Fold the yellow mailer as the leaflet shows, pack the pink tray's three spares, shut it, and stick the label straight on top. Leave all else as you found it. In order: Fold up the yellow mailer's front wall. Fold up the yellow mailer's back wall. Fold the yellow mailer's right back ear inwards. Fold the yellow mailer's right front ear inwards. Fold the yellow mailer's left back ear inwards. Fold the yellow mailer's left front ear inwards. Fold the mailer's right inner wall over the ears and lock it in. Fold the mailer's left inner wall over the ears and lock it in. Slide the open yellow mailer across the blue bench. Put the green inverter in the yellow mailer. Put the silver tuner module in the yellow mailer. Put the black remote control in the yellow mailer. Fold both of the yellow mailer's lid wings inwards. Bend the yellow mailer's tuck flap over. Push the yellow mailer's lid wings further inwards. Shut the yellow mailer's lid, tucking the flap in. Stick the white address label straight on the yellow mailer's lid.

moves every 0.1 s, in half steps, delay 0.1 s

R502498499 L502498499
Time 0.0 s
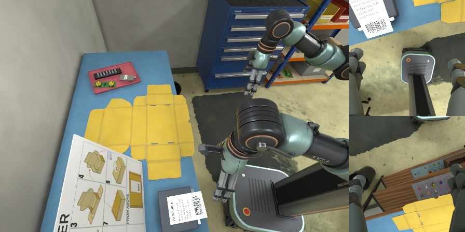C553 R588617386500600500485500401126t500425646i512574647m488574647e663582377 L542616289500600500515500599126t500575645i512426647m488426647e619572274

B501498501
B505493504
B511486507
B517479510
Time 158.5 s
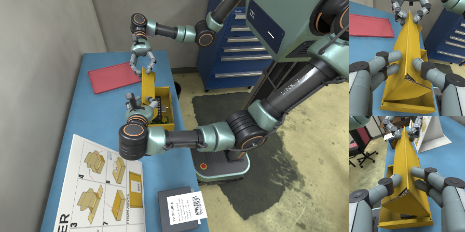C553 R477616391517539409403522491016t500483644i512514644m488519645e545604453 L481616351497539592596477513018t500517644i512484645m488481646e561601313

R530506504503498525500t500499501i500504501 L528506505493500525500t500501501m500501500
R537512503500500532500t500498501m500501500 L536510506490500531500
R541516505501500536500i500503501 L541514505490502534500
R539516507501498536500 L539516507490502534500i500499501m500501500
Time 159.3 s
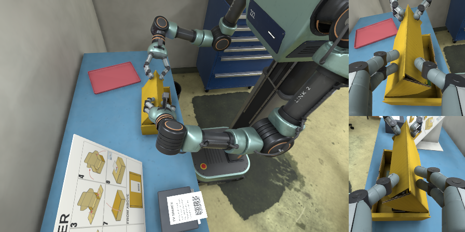C553 R490622392497546411404474490024t500479645i512519646m488522646e567611457 L495622353478546586596525511024t500521645i512481647m488479646e583609313

R531526502500502534500 L530528504490498534500t500500501
R530528504500502534500m500499500 L528528505491498536500
R527532503498500536500 L527532503491498536500t500499500
R524528503497500534500 L522530504493500532500
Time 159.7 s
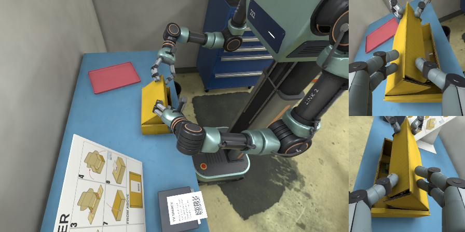C553 R497628393484544411414450490026t500478645i512520646m488522647e582611459 L501628354465544583586550510025t500522646i512480646m488479647e598610314

R514516502500502520500 L514518502497500520500
R506506501
Ri500501500
hold
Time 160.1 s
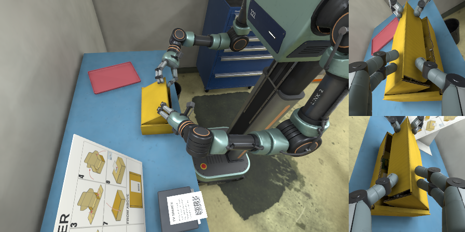C553 R499632393479541411421439491026t500478645i512520646m488523647e589611459 L503632354460541582579560508026t500522646i512480646m488478647e606610314

R501500502498498501500 L501500502500500503500
R506508501497498510500 L506508501500500510500
R510518500497500517500 L510516503498500518500
R513520501498500521500 L511522502498500521500
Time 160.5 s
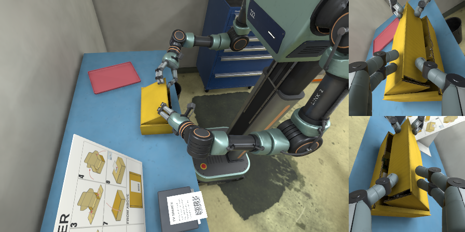C553 R499633393478539411424436491027t500478645i512521646m488523647e590611459 L504633354458539582576564508026t500522646i512480646m488478647e607610315

R513522501496500522500 L511522502498500521500
R511522502496500522500 L511522502496500522500
R508520501498500521500 L508520501497500520500
R506512501 L504512502498500511500
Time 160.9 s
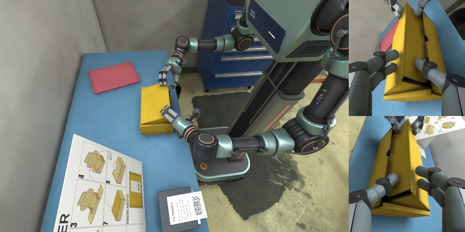C553 R502638393471533410436424492027t500478645i512521646m488523647e596610459 L506638354452533581564576507026t500522646i512480646m488477647e612610316

R501504502
hold
hold
hold
hold
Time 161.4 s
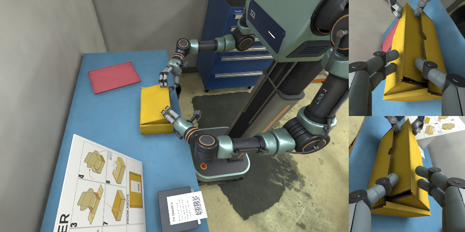C553 R502639393470532410438422493027t500478645i512521646m488523647e597610459 L506639354451532581562578506026t500522646i512480646m488477647e613610317

R500500500
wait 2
R501498502508494487500m500498500 L501496502497506485500t500499500m500502500
R504496502516486471500m500499500 L504494499492512469500m500501500
R503494505520486466500t500499500i500501500m500501500 L505494497488514462500t500501500i500499500m500499500
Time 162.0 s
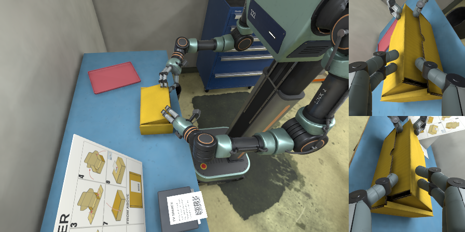C553 R502639393476537410433427487028t500478645i512521646m488524647e595610459 L506638355456537582568573503026t500522646i512480646m488478647e611610316

R506496505521486463500t500497500i500503500m500502500 L506496498488514459500t500503500i500497500m500497500
R510498503518492463500t500496500i500504500m500503500 L508498501494508460500t500505500i500496500m500496500
R511500502512500462500t500495500i500505500m500503499 L511500502498502460500t500505500i500495500m500495500
R512504499505510462500t500494500i500507500m500505499 L512506504504492460500t500508500i500492500m500493500
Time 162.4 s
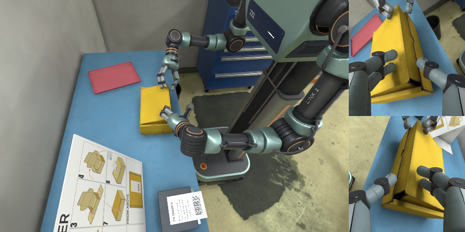C553 R504639394495553415417451473034t500475645i512524646m488528648e585611458 L508639354477553581587549493032t500525646i512477647m488474647e602611316

R510508497503518463500t500495500 L510508507506482464500t500506500m500494499
R509510496502522464500m500502499 L509510509507478465500m500495499
R508512494500522466500t500498500 L506512508508478467500
R504512495500516476500m500498499 L502512506507482475500m500501500
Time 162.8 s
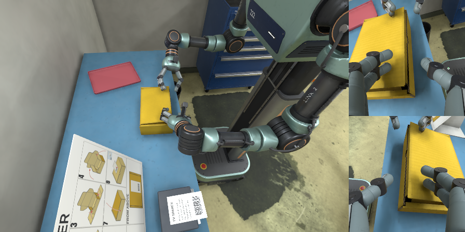C553 R505641393499555416404477485045t500470645i512529647m488534647e584612456 L510641355481555581597523507045t500531646i512470647m488467647e599611318

R500510497501510484500 L500508503504488485500m500503500
R502508499501508487500m500496500 L501508502502492489500
R503508500500506490500m500496500 L501508502501494492500
R503504500500504493500m500496500 L501504502502496496500
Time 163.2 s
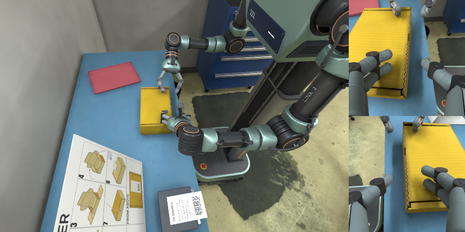C553 R505643393499555416401489493045t500469645i512530647m488533646e584612454 L510643356481555581598510516045t500531646i512470647m488469646e600611319

R503506500m500495500 L503504500
Rm500494500
Lm500502501
R503504500t500504500i500496500 L502502499t500495500i500504500m500504501
R503492500t500505500i500495500 L502490499t500494500i500510500m500511500
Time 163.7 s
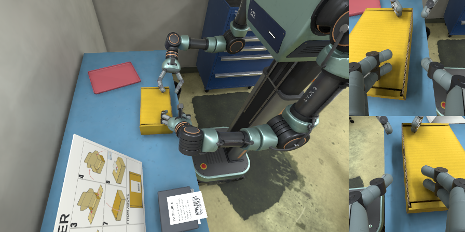C553 R505643393499555416401490495045t500469645i512530647m488533646e584612454 L510643356480555581598510517045t500531646i512470647m488469646e600611319

R503478500 L503476500i500505500
R502466499t500505500i500495500m500495500 L501464502t500494500i500505500m500506500
R500464500t500505500i500495500m500495500 L505464494502498496500t500498500i500501500m500501500
R483476497498496504500t500505500i500495500 L519472462513486474500t500494498i500505499m500503499
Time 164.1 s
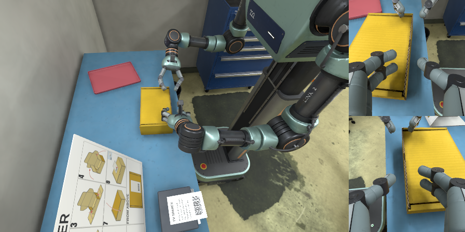C553 R505638393500555417401491495034t500475645i512524647m488528646e584612454 L509638356481555581598509518030t500524646i512477647m488478647e600611318

R464486491497490507500t500505500i500495500m500495500 L532480428524474451500t500497499i500501499m500502499
R456492487499488508500t500505500i500495500m500495500 L537484407529468440500t500493498i500505499m500506499
R456494487499488508500t500505500i500495500 L539484406530466439500t500499500i500501500m500501500
R459494490499490508500t500505500i500495500m500495500 L539484411530466439500t500495499i500504499m500504499
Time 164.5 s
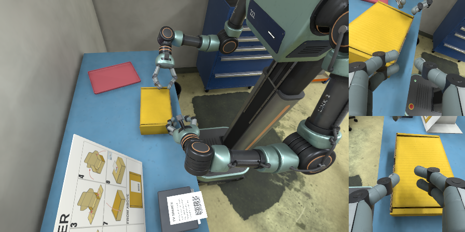C553 R498636391503554416402487488022t500481645i512518647m488522646e576612453 L516633340483548586589470534021t500519644i512480646m488481646e604606300

R457492491499490508500t500505500i500495500m500496500 L542482411530466439500t500503501i500499501m500498501
R460492492499490508500t500505500i500495500m500496500 L540482415530468442500
R457492491499488508500t500505500i500495500m500495500 L541484412530466439500
R457494491497490507500t500504500i500495500 L539488413529466440500
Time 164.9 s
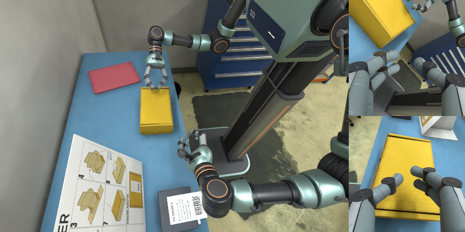C553 R488634389507553416404480480011t500487645i512513647m488517646e564610450 L524630320480537591553426541023t500520645i512480646m488481646e612592279

R460494492497490507500t500505500i500495500m500495500 L540492415529468440500
R478496496t500504500i500495500m500495500 L540498415530468442500
Rt500505500i500495500m500495500 L542504414530466442500
Ri500496500m500495500 L543506415529466440500
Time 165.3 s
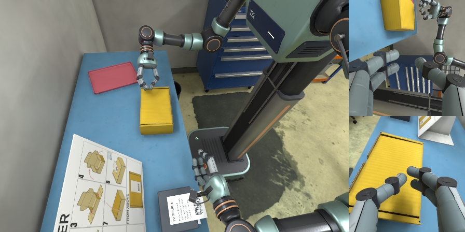C553 R481634387510553416406477474001t500492645i512507647m488512647e554608448 L532629300471528592503405530024t500521645i512480647m488480647e617578267

Rm500495500 L541504417529468440500
Rm500495500 L540504415529468440500
Rm500498500 L540508415530468439500
Rt500504498i500496498m500498499 L538512416529468440500
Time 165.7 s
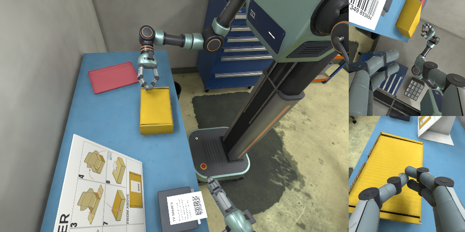C553 R481634387510553416406477475000t500494645i512505647m488507647e554608448 L540631280460525588454411504024t500521645i512480647m488480647e619571263

Rt500509496i500493497m500496497 L532520421527470444500
Rt500513494i500489495m500492496 L512546445516480464500
Rt500506498i500494498m500497499 L493570473507490483500
Rt500501499i500498499m500501500 L487552495504496495500
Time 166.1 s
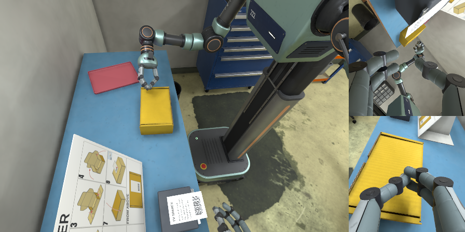C553 R481633387510553416406477475000t500498644i512503646m488505645e554608448 L545639264453526584429433480024t500521645i512480647m488480647e615575265

L492518506502500499500
Rt500501499i500498499 L501500504
Rm500499500
hold
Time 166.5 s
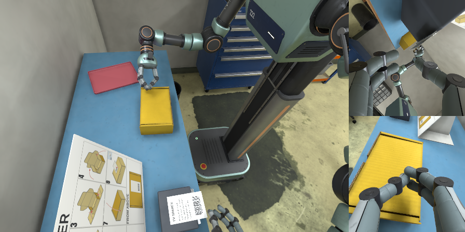C553 R481634387510553416406477475000t500496645i512504646m488506646e554608448 L543643264452525584428434479024t500521645i512480647m488480647e608582269

hold
L486500500
L471502501498498501500
L467502499
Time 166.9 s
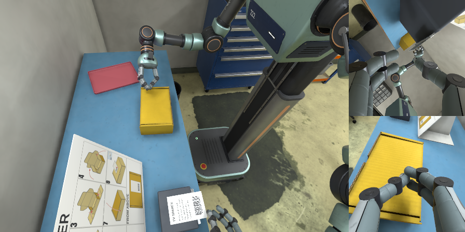C553 R481634387510553416406477475000t500496645i512504646m488506646e554608448 L541644264452525584428434479024t500521645i512480647m488480647e607583269

L472500498
L483498500
hold
L501498502
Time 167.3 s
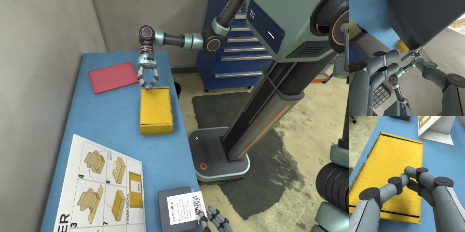C553 R481634387510553416406477475000t500496645i512504646m488506646e554608448 L536644264452526584428434479024t500521645i512480647m488480647e601585270

hold
hold
Lt500497500i500504500m500504500
Lt500496500i500505500m500505500
Li500505500m500505500
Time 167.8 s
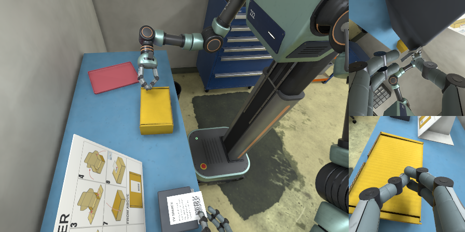C553 R481634387510553416406477475000t500496645i512504646m488506646e554608448 L536644263452526584428434479021t500520645i512481647m488482647e600585270

Lt500496500i500505500m500505500
Lt500496500i500505500m500505500
Lt500496500i500505500m500505500
Lt500496501i500505500m500505500
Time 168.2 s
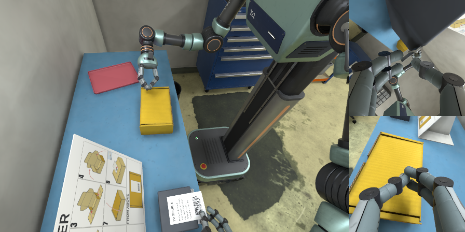C553 R481634387510553416406477475000t500496645i512504646m488506646e554608448 L536644263452526584428434479011t500515645i512487647m488487647e601585270

Lt500496501i500505500m500505500
Lt500496500i500505500m500506500
Lt500494500i500505500m500505500
Lt500494500i500504500
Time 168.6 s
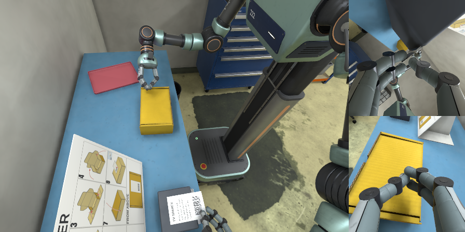C553 R481634387510553416406477475000t500496645i512504646m488506646e554608448 L536644263452526584428434479001t500511646i512493647m488493647e601585270

Lt500497499i500503499m500503499
Lt500492496i500507497m500507497
Lt500487493i500511495m500512495
Li500512495m500511495
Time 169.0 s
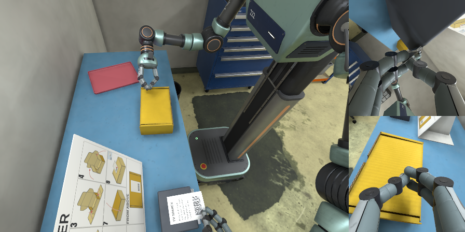C553 R481634387510553416406477475000t500496645i512504646m488506646e554608448 L536644264452526584428434479000t500506645i512495647m488497646e601585270

R501498502 Lt500493497i500507497m500506498
Li500507497
hold
L501496502502500499500t500495498i500505498m500505498
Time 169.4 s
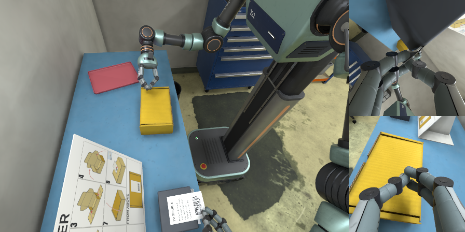C553 R481634387510553416406477475000t500496645i512504646m488506646e554608448 L536644264452526584428434479000t500505644i512496646m488498646e601585270

L498486501507498490500
L497476500514498482500
L496472501516500481500t500494497i500506497
L494472499515500480500
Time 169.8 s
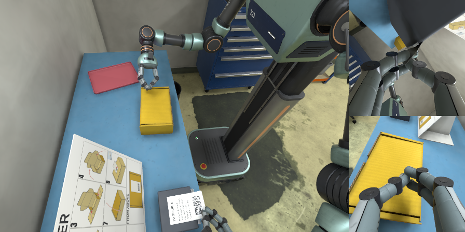C553 R481633387510553416406477475000t500496645i512504646m488506646e554608448 L535641263453524585423442474000t500505645i512497647m488498646e600584269

L494472499515498480500
L493472500512498479500
L492474499510498476500t500493497i500506497m500506497
L491472501507498478500t500495498i500505498m500505498
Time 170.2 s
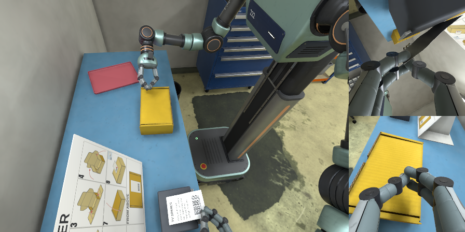C553 R481634387510553416406477475000t500496645i512504646m488506646e554608448 L533636263456523587415459468000t500505644i512497646m488498646e600583268

L494454509501500492500
L495440523499500506500
L489454550500502510500
L481478570500502507500t500493497m500506497
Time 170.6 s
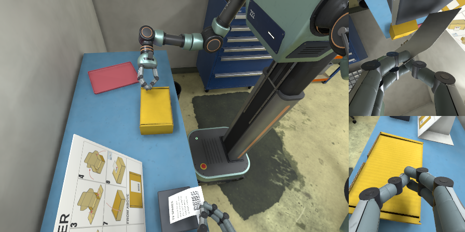C553 R481633387510553416406477475000t500496645i512504646m488506646e554608448 L531626266457524587413463467000t500505645i512497646m488498646e607577264

L477494575501502504500t500494497i500504498m500505497
L476498576501502504500t500493497i500505498m500506497
L475500579501502504500t500495497i500504498m500505498
L479498574500502503500
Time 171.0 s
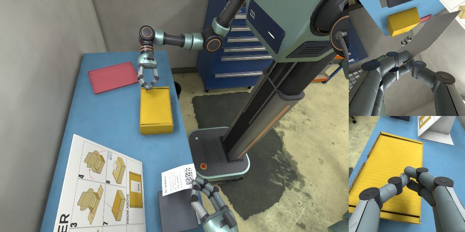C553 R481634387510553416406477475000t500496645i512504646m488506646e554608448 L526625283458522588414460469000t500505645i512497646m488498646e613576264

L490496544
L498498514
hold
Lt500494498
